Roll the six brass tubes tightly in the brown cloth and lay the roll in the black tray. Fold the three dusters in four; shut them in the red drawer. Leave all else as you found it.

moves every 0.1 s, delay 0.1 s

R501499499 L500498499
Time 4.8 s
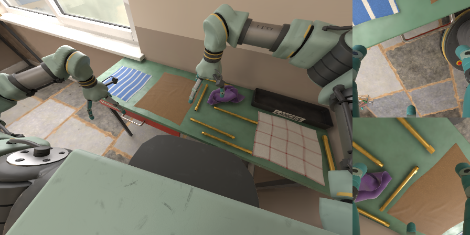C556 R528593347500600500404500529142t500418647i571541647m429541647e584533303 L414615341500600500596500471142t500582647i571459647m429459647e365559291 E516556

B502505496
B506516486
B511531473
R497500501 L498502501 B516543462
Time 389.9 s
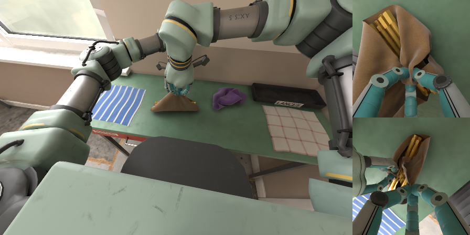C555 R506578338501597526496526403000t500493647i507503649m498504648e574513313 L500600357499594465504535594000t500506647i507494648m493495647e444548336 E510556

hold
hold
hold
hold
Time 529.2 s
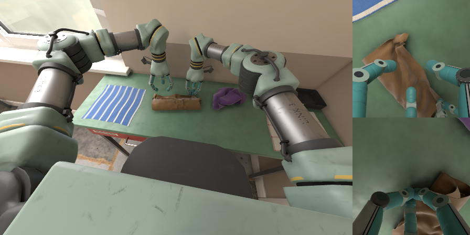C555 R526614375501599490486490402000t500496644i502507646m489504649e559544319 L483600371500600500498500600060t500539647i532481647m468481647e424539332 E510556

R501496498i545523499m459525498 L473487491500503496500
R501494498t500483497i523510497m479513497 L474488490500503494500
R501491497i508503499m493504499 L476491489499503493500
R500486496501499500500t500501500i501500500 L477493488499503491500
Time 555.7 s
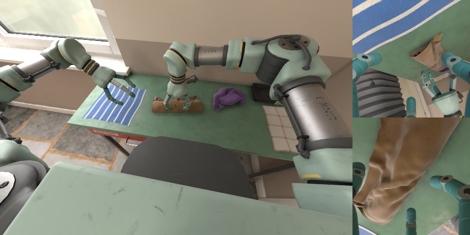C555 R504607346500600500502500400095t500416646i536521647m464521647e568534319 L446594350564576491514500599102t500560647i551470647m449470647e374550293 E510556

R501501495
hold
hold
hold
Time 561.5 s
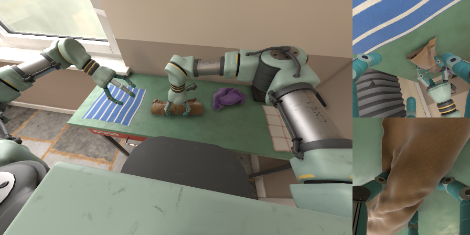C555 R504616345500600502501502400074t500453653i535526647m464525647e568540319 L446594350564576491514500599102t500560647i551470647m449470647e374550293 E510556

R501498498
R501497498501500500500e501505500
R500496498501500500500e500503500
R500496498t500513499
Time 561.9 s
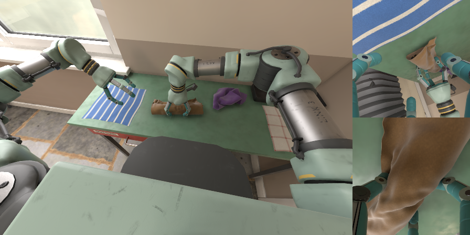C555 R504616344500600503501503400074t500454653i535526647m464526647e568540319 L446594350564576491514500599102t500560647i551470647m449470647e374550293 E510556

R500495498502500500500
hold
R501496498502500500500t500513499
R501496499502500500500t500514498m500494499
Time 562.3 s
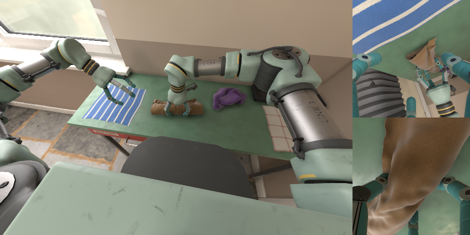C555 R504615344500600504501504400073t500455653i536526647m464526647e569540319 L446594350564576491514500599102t500560647i551470647m449470647e374550293 E510556

hold
R501496499502500500500t500514498m500494500
Rt500513498i500493499m501493500
Ri499492499m502492500
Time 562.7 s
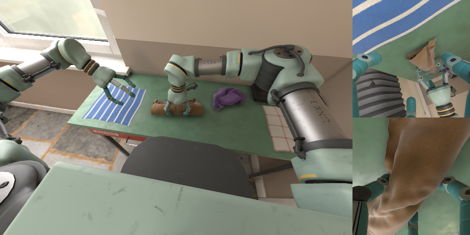C555 R504614344500600506501506400071t500458652i536526647m464525647e569539319 L446594350564576491514500599102t500560647i551470647m449470647e374550293 E510556

Ri498492499m503491500
Ri496491499m504491499
hold
Rt500512499m504491499
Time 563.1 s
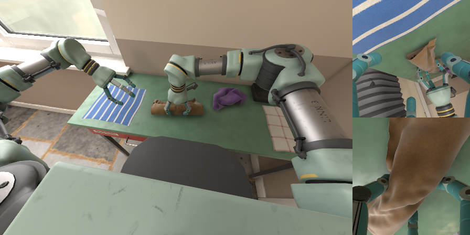C555 R504614344500600507501507400070t500458652i536525647m464525647e569539319 L446594350564576491514500599102t500560647i551470647m449470647e374550293 E510556

hold
hold
hold
hold
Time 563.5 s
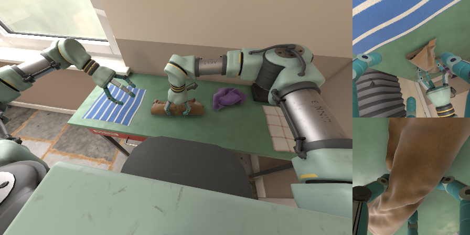C555 R504614344500600507501507400070t500458653i536524647m464524647e569539319 L446594350564576491514500599102t500560647i551470647m449470647e374550293 E510556

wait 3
R501501499
R501502499
R501503499
R501504499
R501504499
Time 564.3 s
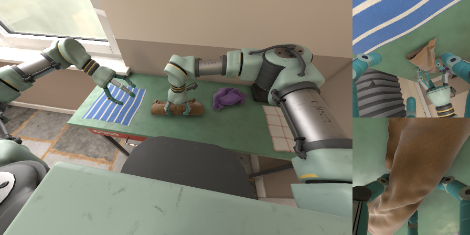C555 R504614344500600507501507400070t500457653i536524647m464524647e569539319 L446594350564576491514500599102t500560647i551470647m449470647e374550293 E510556

R501505499
R501505499
R501506499
R501507499
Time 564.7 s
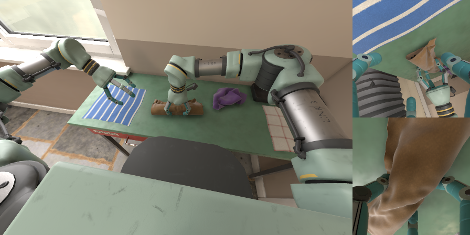C555 R504614345500600507501507400070t500457653i535524647m465524647e569540319 L446594350564577491514500599102t500560647i551470647m449470647e374550294 E510556

hold
R501508500
R501508500m502492500
R501509500m501493500
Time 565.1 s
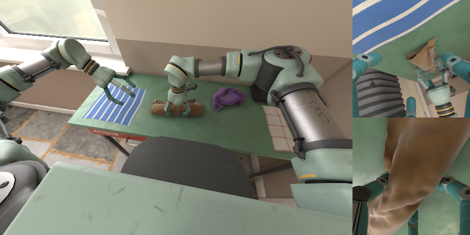C555 R504615345500600506501506400069t500456653i535524646m466524646e569540319 L446594350564577491514500599102t500560647i551470647m449470647e374551294 E510556

R501509499m500494500
R501510499t500514498
Rm500495500
hold
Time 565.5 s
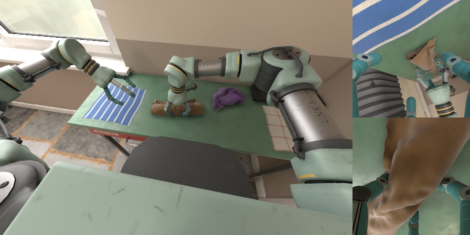C555 R504616345500600506501506400070t500456653i534525646m466526646e569540320 L446594350564577491514500599102t500560647i551470647m449470647e374551294 E510556

hold
hold
hold
hold
L500499499
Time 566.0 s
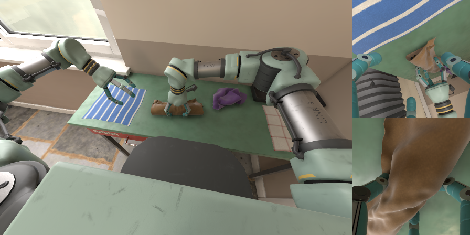C555 R504617345500600506501506400070t500455653i533526646m466526646e569541319 L446594350564576491514500599102t500560647i551470647m449470647e374550294 E510556

hold
hold
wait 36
Rt500501498
Rt500497498m500494500
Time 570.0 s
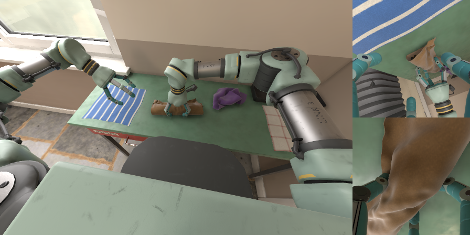C555 R504617345500600506501506400070t500455653i533526646m466526646e569541319 L446594350564576491514500599102t500560647i551470647m449470647e374550294 E510556

Rt500497498m500495500
Rt500497498
Rt500497498
Rt500497498
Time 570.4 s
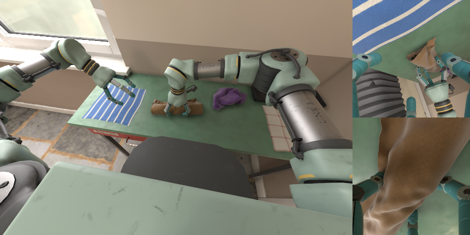C555 R504617344500600506501506400072t500448650i533520646m466523646e569541319 L446594350564576491514500599102t500560647i551470647m449470647e374550293 E510556

Rt500497498
Rt500498498
Rt500500498
hold
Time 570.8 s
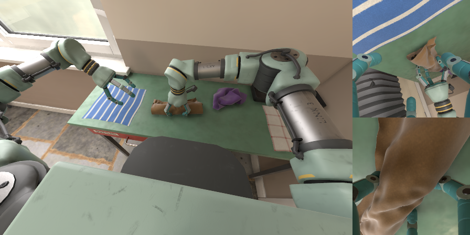C555 R504617344500600506501506400073t500444648i533519646m466522646e569541319 L446594350564576491514500599102t500560647i551470647m449470647e374550293 E510556

hold
Rt500501500
R501501500501500500500
R501500500502500500500
R501500500503500500500
R501500500504500500500
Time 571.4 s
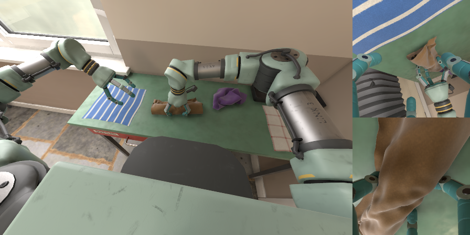C555 R504617344500600507501507400073t500445647i533519646m466522646e569541319 L446594350564576491514500599102t500560647i551470647m449470647e374550293 E510556

hold
R501501500503500500500
hold
R501501500
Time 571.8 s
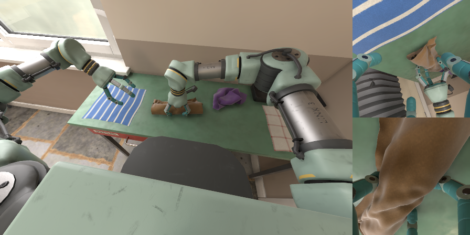C555 R504617344500600509501509400073t500445647i533519646m466522645e570541319 L446594350564576491514500599102t500560647i551470647m449470647e374550293 E510556

hold
hold
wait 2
R501501500499500500500
R501501500497500500500
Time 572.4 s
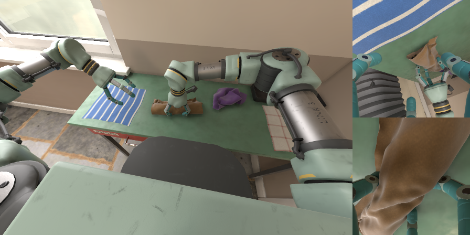C555 R504617344500600510501510400073t500445647i533518646m466522645e570541319 L446594350564576491514500599102t500560647i551470647m449470647e374550293 E510556

R501501500496500500500
R501500500495500500500
R501500500495500500500
R501500500495500500500
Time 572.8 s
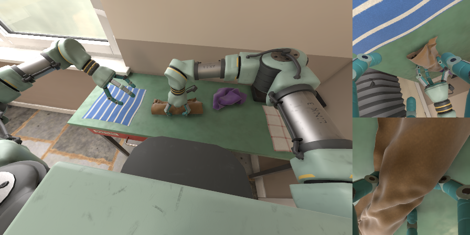C555 R504617344500600506501506400073t500444647i532518646m466522646e569541319 L446594350564576491514500599102t500560647i551470647m449470647e374550293 E510556

R500500499
hold
hold
hold
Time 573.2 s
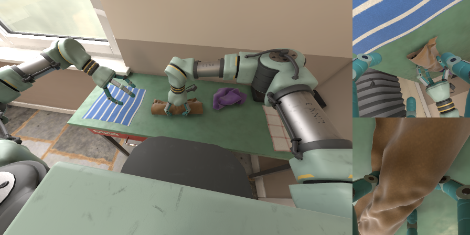C555 R504617344500600502501502400074t500443647i532518646m466522646e568542319 L446594350564576491514500599102t500560647i551470647m449470647e374550293 E510556

Rt500524500
hold
Rt500523500
Rt500518499
Rt500516499
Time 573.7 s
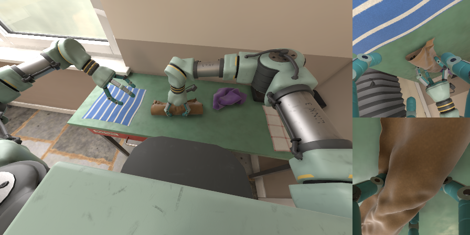C555 R504617344500600502501502400070t500453648i533522646m466526646e568542319 L446594350564576491514500599102t500560647i551470647m449470647e374550293 E510556

Rt500515498
Rm500495500
hold
hold
Rm500496500
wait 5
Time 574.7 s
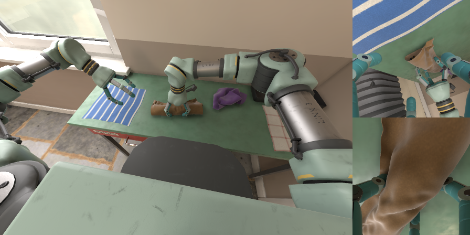C555 R504617344500600502501502400071t500454649i533524646m466528646e568542319 L446594350564576491514500599102t500560647i551470647m449470647e374550293 E510556

hold
Rm500496500
hold
hold
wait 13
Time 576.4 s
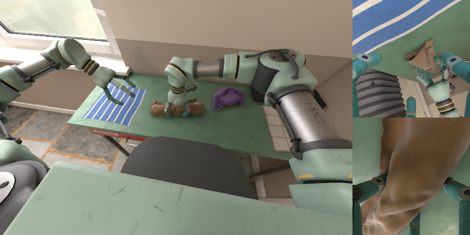C555 R504617344500600502501502400071t500454648i533524646m466528646e568542319 L446594350564576491514500599102t500560647i551470647m449470647e374550293 E510556

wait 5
R501499498
R501498497500501500500
R501498495500503500500
R500498494500505500500
R500498493500505500500
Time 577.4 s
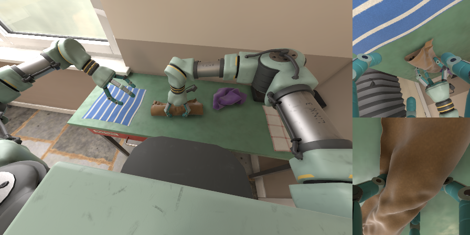C555 R504617344500600502499502400071t500454648i533524646m466528646e568542319 L446594350564576491514500599102t500560647i551470647m449470647e374550293 E510556

R499498492500506500500
R499498492500506500500
R499498492500506500500
R500498492500506500500
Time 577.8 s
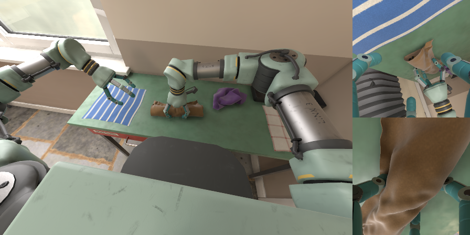C555 R504617342501600502493502400071t500454648i533524647m466528646e569542319 L446594349564576491514500599102t500560647i551470647m449470647e374550293 E510556

R500498492500506500500
R500499492500506500500
R500498493500506500500
R500498493500505500500
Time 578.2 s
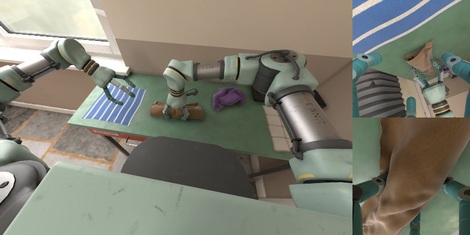C555 R503617339501600502487502401071t500454648i533524647m466528646e569542319 L446594349564576491514500599102t500560647i551470647m449470647e374550293 E510556

R500498494500504500500
hold
hold
hold
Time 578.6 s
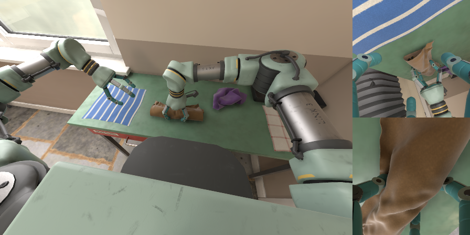C555 R503617338501600501482501402071t500454648i533524647m466528646e569543319 L446594349564576491514500599102t500560647i551470647m449470647e374550293 E510556

hold
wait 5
B493500500
B479500500
B462500499
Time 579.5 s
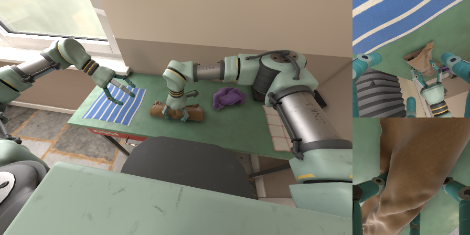C555 R503617338501600501482501402071t500454648i533524647m466528646e569542318 L446595349564577490514501599102t500560647i551470647m449470647e374550292 E510556

B450500499
B445500500
B449500500
R501499502 B461500500
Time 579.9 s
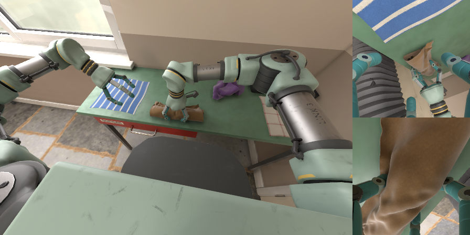C557 R500618332501600502480502402071t500454648i534524647m466529646e566543314 L443594345564576489517500599102t500560647i551470647m449470647e370551293 E510556

B479500499
hold
hold
R501500501
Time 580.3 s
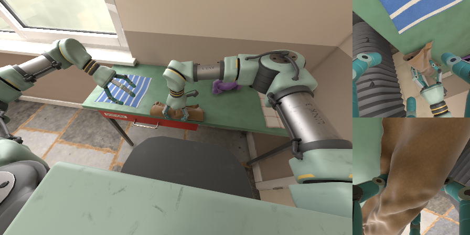C556 R499620336501600501481501402071t500455648i534524647m466529646e564546316 L441597348564576490515500599102t500560647i551470647m449470647e370554293 E510556

hold
hold
hold
hold
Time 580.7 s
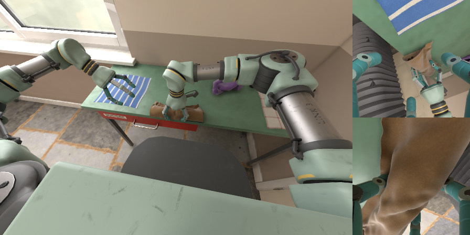C557 R499624335501600501480501402071t500455648i534524647m466529646e564549315 L442601348564576489516500599102t500560647i551470647m449470647e369557293 E510556

hold
hold
Rt500492498i504494500m497487501
Ri506490500m498484501
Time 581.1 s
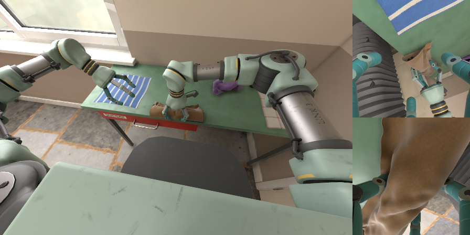C557 R499624335501600501480501402071t500455648i534524647m466529646e564549315 L442601348564576489517500599102t500560647i551470647m449470647e369557293 E510556

Ri507488499m500483501
Ri502497500m499492500
Ri499502500m500501500
Ri497504500m500503499
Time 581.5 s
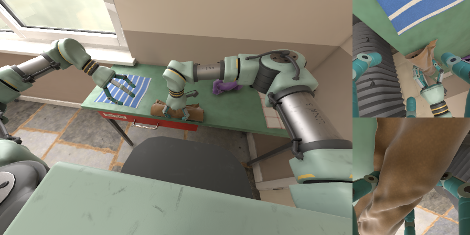C557 R499624335501600501480501402075t500444646i538517647m464517647e564549315 L442601348564576489516500599102t500560647i551470647m449470647e369557293 E510556

hold
Rm500502500
hold
hold
hold
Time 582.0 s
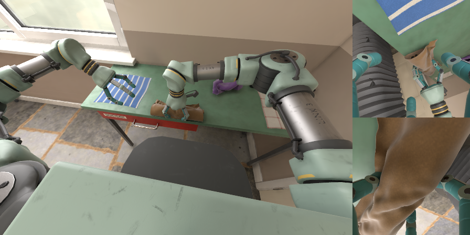C557 R499624335501600501480502402075t500446646i536520646m464521647e564549315 L442601348564576489516500599102t500560647i551470647m449470647e369557293 E510556

R500499496501499500500
R500500494502498500500
R500500492503497500500
R500500493504497500500
R500501494505498500500
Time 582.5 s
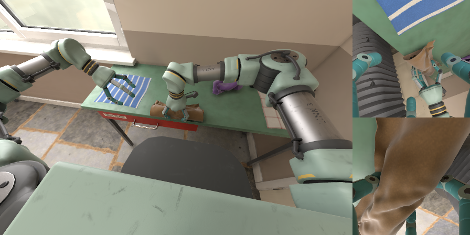C557 R499624334501600503482504402075t500446646i536520646m464520647e565549314 L442601348564576489516500599102t500560647i551470647m449470647e369557293 E510556

R500502495505499500500m500502499
R501502496505499499500i500501500
R501503496505500499500m499504500
R501503497505500499500i499504501m499501500
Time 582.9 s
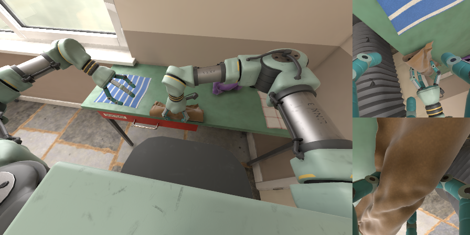C557 R499624333501600509484509402075t500446646i536519646m465521646e565549315 L442601348564577489516500599102t500560647i551470647m449470647e369557293 E510556

R500504498505500500500i500505503m500499501
R500504498505500500500i499506503
R500505498505500500500i498507503
R501506498505500500500i499509503
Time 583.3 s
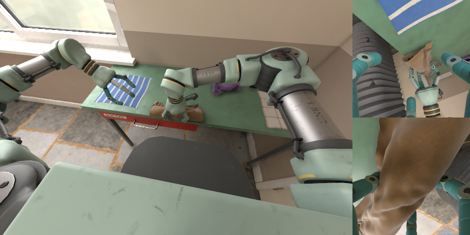C557 R499624333503599514484514402074t500446646i535519646m464521647e564548315 L442601348564577489516500599102t500560647i551470647m449470647e369557293 E510556

R500507498505500500500i499511503
R500507499504500501500i500512502
Ri501514502
Ri503515502
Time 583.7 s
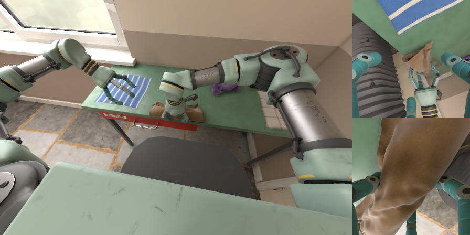C557 R499624333505598518484518403074t500447646i535519647m464521647e563547315 L442601348564576489516500599102t500560647i551470647m449470647e369557294 E510556

Ri503516501
Ri504516501
R501508498i504517501
Ri501501500
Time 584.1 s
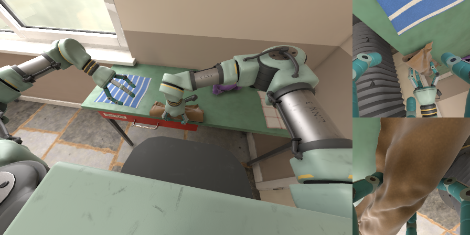C557 R499626333504598518484518403080t500446646i537532648m464521647e563547315 L442601348564576489516500599102t500560647i551470647m449470647e369557293 E510556

Ri499489499
Ri498487499m499499499
Ri498490499m499498499
Rm500499500
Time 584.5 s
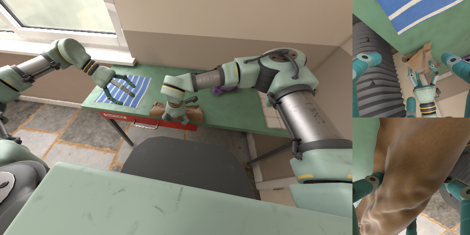C557 R499626333503598519484519403077t500446646i537524647m464521647e564549315 L442601348564577489516500599102t500560647i551470647m449470647e369557293 E510556

hold
R501497499
R501495499i499499500
R501494499
R500494498
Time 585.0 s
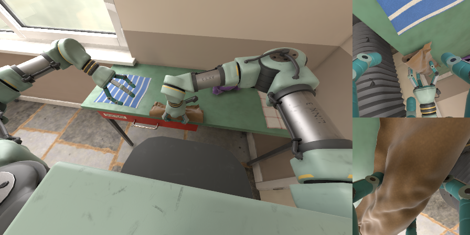C557 R499626333503598519484519403076t500446646i536521647m464521647e564548315 L442601348564576489516500599102t500560647i551470647m449470647e369557293 E510556

R500495498i499499500
R500495498
hold
R500497497
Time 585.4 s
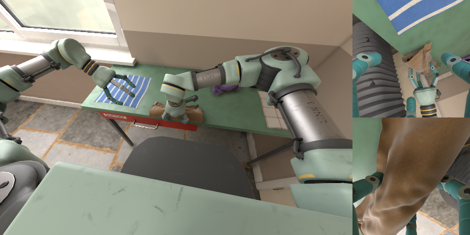C557 R499624332503598519484519403075t500446646i536521647m464521647e564547315 L442601348564576489516500599102t500560647i551470647m449470647e369557293 E510556

R500499496
R500500496
R501501497
R501502497
